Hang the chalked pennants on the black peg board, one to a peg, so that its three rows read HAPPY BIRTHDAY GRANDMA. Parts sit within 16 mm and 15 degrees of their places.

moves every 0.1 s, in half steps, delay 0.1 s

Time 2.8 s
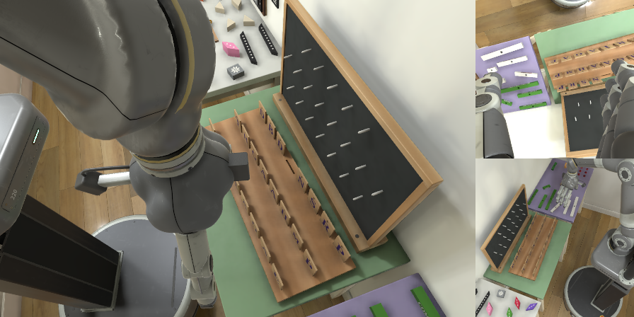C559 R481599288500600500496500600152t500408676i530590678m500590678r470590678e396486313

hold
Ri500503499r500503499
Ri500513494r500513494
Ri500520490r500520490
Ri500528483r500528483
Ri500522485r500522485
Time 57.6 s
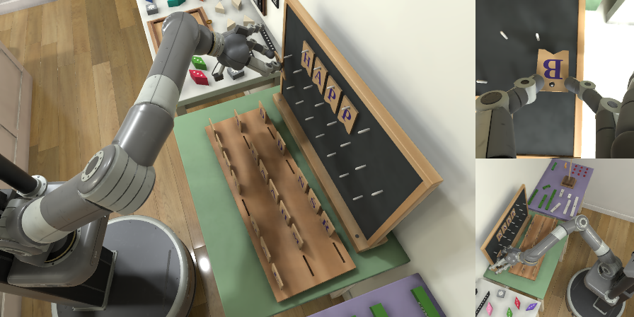C559 R513654429580555526469501595030t500472676i530616665m500525678r470617663e438616314

hold
R508500504
R516500506
R520500506
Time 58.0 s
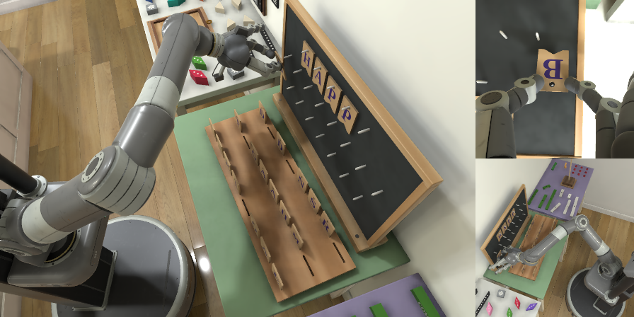C559 R513654429580554526469500595030t500472676i530616665m500525678r470617663e438616314

R518498506
R520498506
R520500506i500505496
R512500504t500500499m500499500r500502499
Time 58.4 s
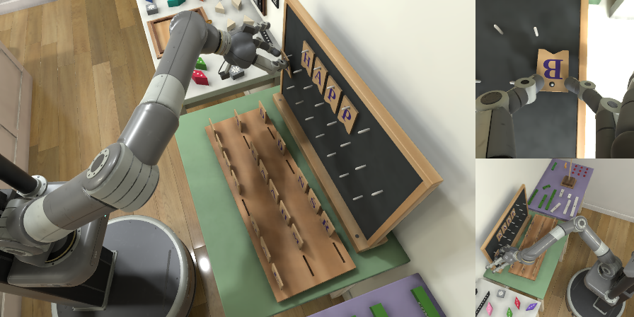C559 R518654431580554526469500595030t500472676i530616665m500525678r470617663e439618317

Rt500498500i500508493m500503500r500505496
Rt500496500i500505496m500505500r500507495
Ri500505496r500506495
hold
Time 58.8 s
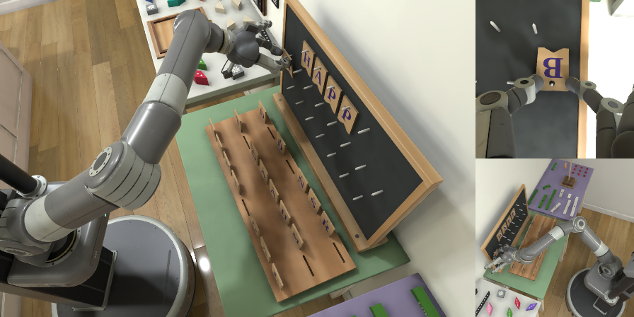C559 R519654431580554526469500595035t500470676i530622660m500528678r470623658e440618317

R502500500
R506500500i500502498r500503497
R510500502
R508500504
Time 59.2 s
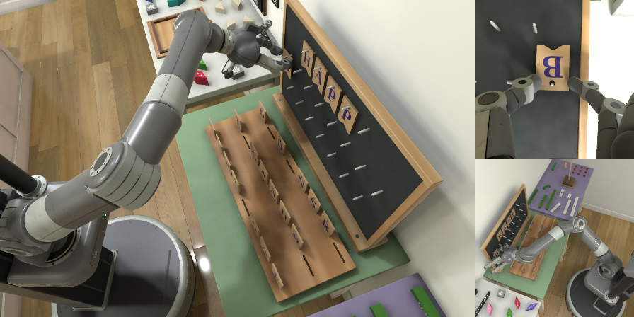C559 R520654431580554526469500595038t500468676i530623659m500530678r470622659e440618318

R502500502i500503497
R488500496e500502492
R470498488e496496482
R452502478500500502500
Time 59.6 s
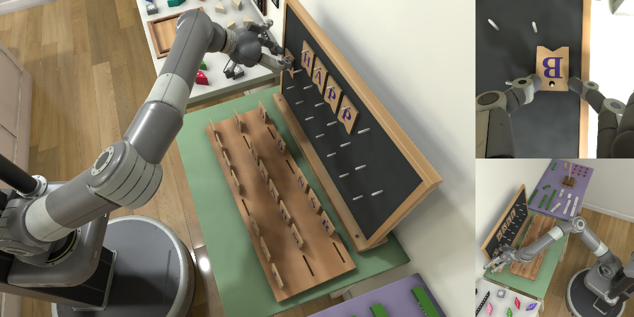C559 R519654431580554526469500595038t500468676i530622659m500530678r470623659e440618316

R438504464
R440516440498498506500e482478436
R448524422496498508500e484488420
R456530410496500510500e482494414
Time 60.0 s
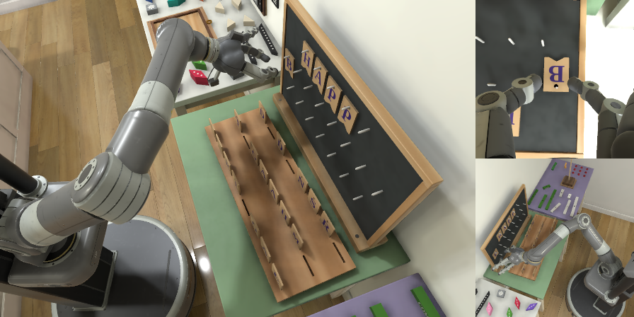C559 R508655423579556526468500595038t500468676i530622659m500530678r470623659e437614307

R456530410496500510500e478498414
R456532410496498510500e474502414
R456532410496498510500e472506414
R456532410496500512500e468508416
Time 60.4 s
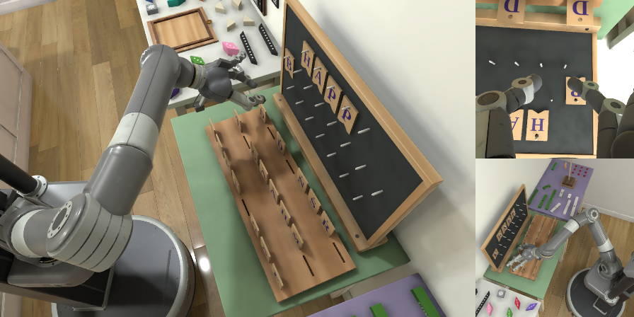C559 R497663401574562526467500594038t500468676i530622659m500530678r470623659e430615283

R456530410496500512500e466512418
R456530410496500510500e462516418
R456530410496500510500e458520418
R456532410496498510500e452524418
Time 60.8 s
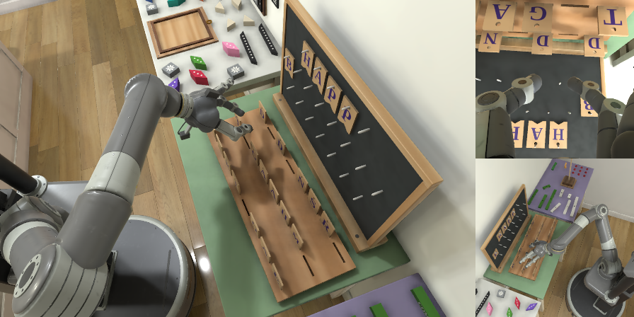C559 R487670381570567525466500594038t500468676i530622659m500530678r470623659e422618264

R456532410496498510500e448528420
R456530410496500510500e444530422
R458532414496500510500e440532428
R466540428496500510500e450532440
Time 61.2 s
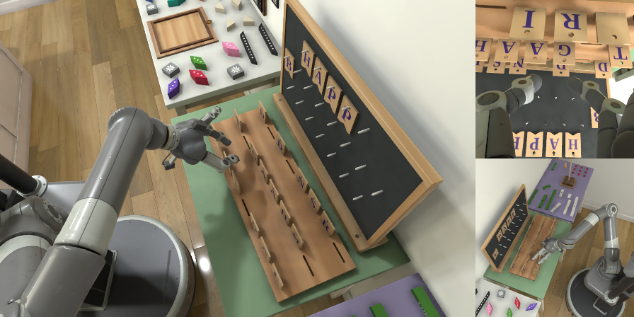C559 R478676364565572524465500594038t500468676i530622659m500530678r470623659e413623251

R478546446498500508500
R492544472
R500536492
R502520502
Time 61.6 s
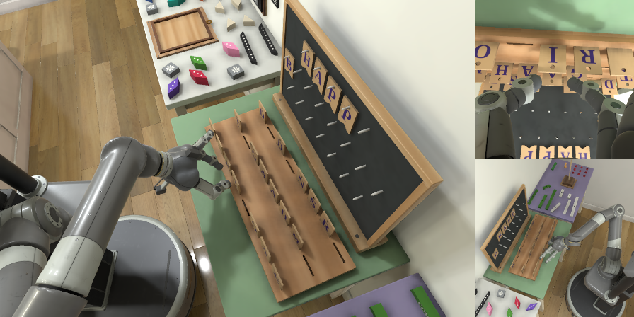C559 R473686352562575524465500594038t500468676i530622659m500530678r470623659e405630240

hold
hold
hold
R508512502
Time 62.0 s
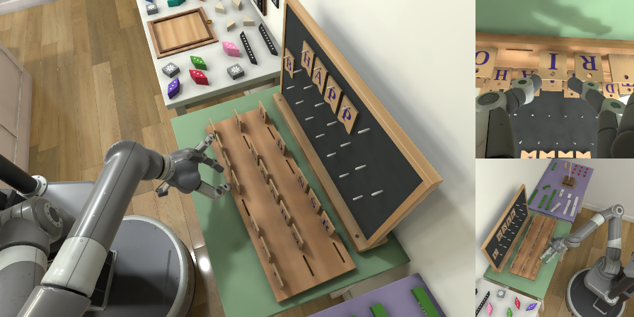C559 R473688352562575523465500594038t500468676i530622659m500530678r470623659e405630241

R514524506
R520528508
R518524508t500504500i500502498m500496500r500502498
R518516506t500505500
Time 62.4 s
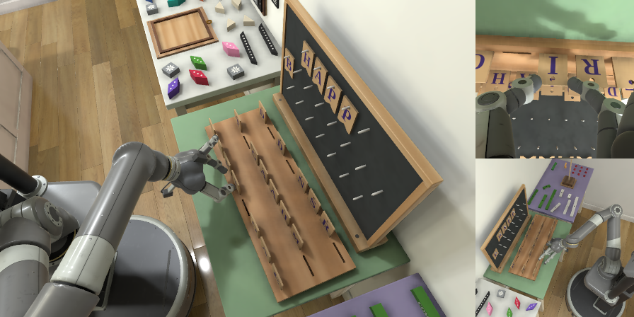C559 R476692354562575523465500594038t500468676i530622659m500530678r470623659e409631243

R514508504m500496500e514510506
R508504502t500502500r500502498
R504502502t500501500i500501499m500498500r500501499
Rt500501500i500503497r500503497
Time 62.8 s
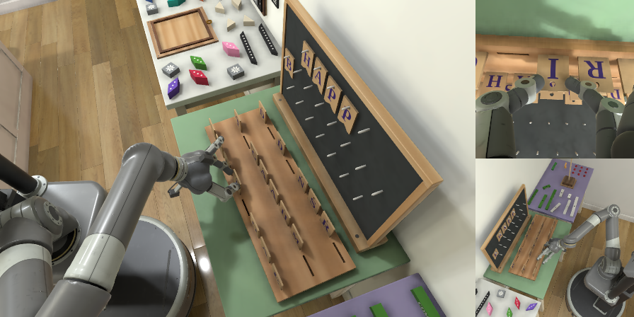C559 R479694354561575523465500594030t500472676i530621660m500526678r470621660e411633243

R498498500i500502498r500502499
Ri500501499r500501499
hold
Ri500501499m500498499r500498502
